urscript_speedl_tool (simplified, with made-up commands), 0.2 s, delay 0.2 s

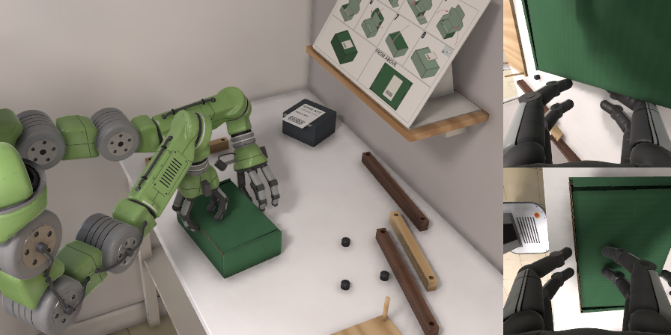R -118 1040 1216, 5 100 3, 85 -6 52, 44, tips 18 -30 147, 18 30 146, -18 31 146, -18 -30 147. L 26 1063 1294, 29 81 -51, -42 59 69, 44, tips 18 30 147, 18 -30 147, -18 -29 146, -18 30 146. Base. Camera 1125, 0 59 81, 100 0 0

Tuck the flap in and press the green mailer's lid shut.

right: speedl(in_tool([-0.059, 0.009, -0.115, -0.16, -0.01, 0.00]), a=5)
right: rq_move(165)
right: set_thumb([0.000, 0.000, 0.000])
right: set_index([0.000, 0.000, 0.000])
right: set_middle([0.000, 0.000, 0.000])
right: set_ring([0.000, 0.000, 0.000])
left: speedl(in_tool([-0.057, -0.017, -0.156, 0.00, -0.01, -0.02]), a=5)
left: rq_move(167)
left: set_thumb([0.000, 0.000, 0.000])
left: set_index([0.000, 0.000, 0.000])
left: set_middle([0.000, 0.000, 0.000])
left: set_ring([0.000, 0.000, 0.000])
set_base([0.000, 0.000, 0.00])
